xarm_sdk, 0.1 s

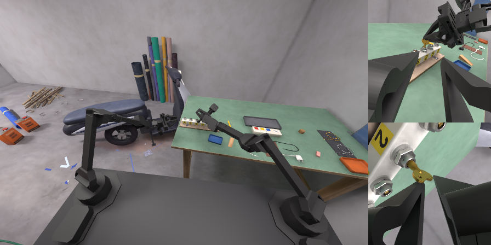R 642 -61 907, 82 0 -58, 34 80 49, 12. L 539 144 947, 45 -89 -5, -89 -45 0, 26. Camera -124 10 1514, 74 8 -66, 11 -99 0
right.set_servo_cartesian([642.3, -60.7, 906.8, 139.9, 41.0, 127.9])
right.set_gripper_position(149)
left.set_servo_cartesian([539.1, 143.6, 947.0, -177.7, -86.9, -65.7])
left.set_gripper_position(339)

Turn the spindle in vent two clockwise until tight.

right.set_servo_cartesian([642.3, -60.7, 906.9, 142.5, 43.4, 131.9])
right.set_gripper_position(330)
left.set_servo_cartesian([539.1, 143.6, 947.2, -177.1, -86.9, -66.3])
